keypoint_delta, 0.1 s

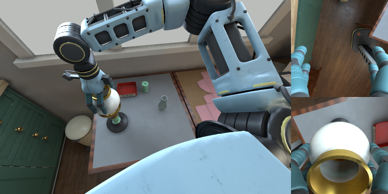R -162 361 238, 0 100 0, 8 0 100, 97, tips 19 -57 131, 19 56 132, -19 56 131, -19 -55 132. L -518 160 -71, 0 100 0, 88 0 47, 112, tips 19 66 131, 19 -66 131, -19 -66 131, -19 66 131. Base. Head -28 56. Camera 621, 0 83 56, 100 0 0

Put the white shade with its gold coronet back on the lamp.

R500505500502501516500501486t500514502i500477502m500477502r500522502 L500500500500500500500500500 B500500500 E501500
